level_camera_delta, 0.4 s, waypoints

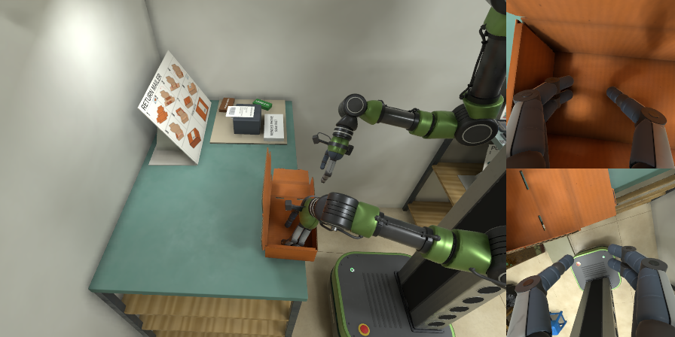R 237 732 669, -19 98 -7, 28 13 95, 50, tips 0 -34 145, 12 33 147, -12 33 146. L 93 764 453, -48 88 -3, 9 8 99, 48, tips 0 32 144, 12 -33 146, -12 -34 146. Base. Camera 1646, -1 73 69, 100 2 0

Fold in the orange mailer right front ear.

R500500500500500500501t500501500i500500500m500500500 L502513498500500499503t500504502i500500500m500501501 B500500500
